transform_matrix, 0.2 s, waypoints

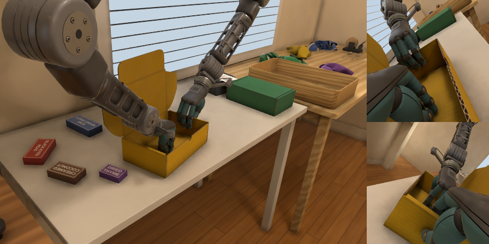R 110 -61 785, -4 28 -96, -14 95 28, 3, tips 16 45 121, 21 63 125, 4 64 125, -12 65 121. L 91 78 756, 5 -18 -98, -31 93 -18, 0, tips 13 -44 121, 23 -48 125, 3 -50 125, -13 -51 122. Base. Camera -450 680 1271, 56 -69 -46, -77 -64 4
right matrix: -0.990 -0.137 -0.037 0.110 -0.142 0.950 0.279 -0.061 -0.004 0.282 -0.960 0.785; gripper: 0.003; thumb: 0.016 0.045 0.121; index: 0.021 0.063 0.125; middle: 0.004 0.064 0.125; ring: -0.012 0.065 0.121
left matrix: -0.948 -0.314 0.054 0.091 -0.318 0.932 -0.175 0.078 0.005 -0.184 -0.983 0.756; gripper: 0.000; thumb: 0.013 -0.044 0.121; index: 0.023 -0.048 0.125; middle: 0.003 -0.050 0.125; ring: -0.013 -0.051 0.122
base: 0.000 0.000 0.000

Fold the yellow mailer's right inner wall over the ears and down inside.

right matrix: -0.990 -0.138 -0.007 0.111 -0.137 0.984 0.116 -0.059 -0.009 0.116 -0.993 0.785; gripper: 0.000; thumb: 0.020 0.071 0.106; index: 0.020 0.041 0.116; middle: 0.005 0.053 0.121; ring: -0.012 0.061 0.121
left matrix: -0.948 -0.314 0.051 0.091 -0.318 0.933 -0.170 0.079 0.005 -0.177 -0.984 0.753; thumb: 0.019 -0.074 0.104; index: 0.019 -0.030 0.115; middle: 0.005 -0.040 0.119
base: 0.000 0.000 -0.001
